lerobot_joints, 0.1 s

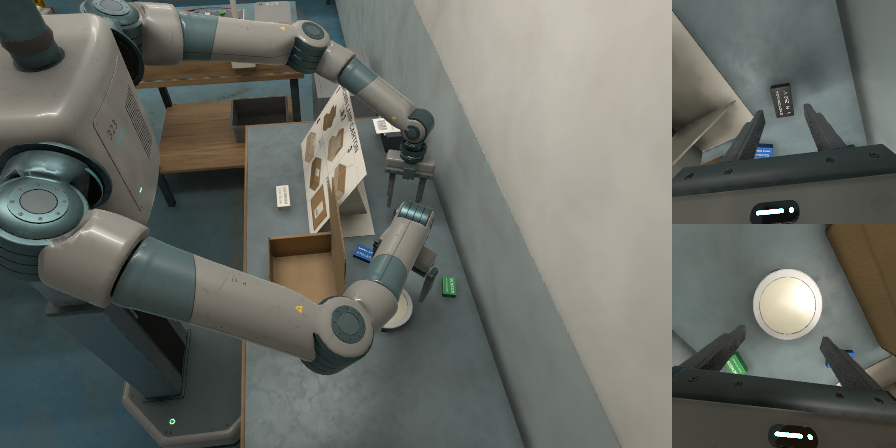R joints 63 19 -85 76 -114 80 12, 646 -81 80, 0 0 -100, -72 69 0, 128. L joints 71 24 -98 60 -88 65 -74, 708 173 82, -5 -16 -99, 95 -32 0, 67. Torso joints 866. Base. Camera 419 -612 1050, 7 60 -80, 99 -11 1
{"right_j1.pos": 63.0, "right_j2.pos": 18.6, "right_j3.pos": -85.4, "right_j4.pos": 75.8, "right_j5.pos": -114.3, "right_j6.pos": 79.7, "right_j7.pos": 12.0, "right_grip.pos": 100, "left_j1.pos": 71.5, "left_j2.pos": 23.9, "left_j3.pos": -97.9, "left_j4.pos": 60.0, "left_j5.pos": -87.7, "left_j6.pos": 64.9, "left_j7.pos": -73.8, "left_grip.pos": 52, "t1.pos": 865.8, "forward.pos": 0.0, "left.pos": 0.0, "turn_left.pos": 0.0}

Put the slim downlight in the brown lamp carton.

{"right_j1.pos": 62.4, "right_j2.pos": 18.3, "right_j3.pos": -85.3, "right_j4.pos": 74.6, "right_j5.pos": -114.5, "right_j6.pos": 78.9, "right_j7.pos": 12.4, "right_grip.pos": 100, "left_j1.pos": 71.5, "left_j2.pos": 23.9, "left_j3.pos": -97.9, "left_j4.pos": 60.0, "left_j5.pos": -87.6, "left_j6.pos": 64.9, "left_j7.pos": -73.9, "left_grip.pos": 52, "t1.pos": 865.7, "forward.pos": 0.1, "left.pos": 0.1, "turn_left.pos": 0.0}
